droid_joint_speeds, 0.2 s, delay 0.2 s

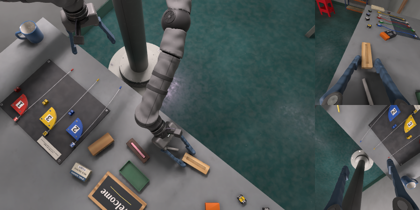R joints 108 38 -96 123 -108 105 -141, 400 -115 250, 0 0 -100, 19 -98 0, 124. L joints 75 -6 -122 27 -152 74 88, 809 181 24, 61 55 -57, 70 -71 5, 47. Camera 871 68 931, -31 2 -95, 11 99 -1

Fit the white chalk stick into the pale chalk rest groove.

[0.00, 0.00, 0.00, 0.00, 0.00, 0.00, 0.00, 0.00, 0.44, 0.61, -0.04, 1.37, -0.11, -0.10, 0.07, 0.62]
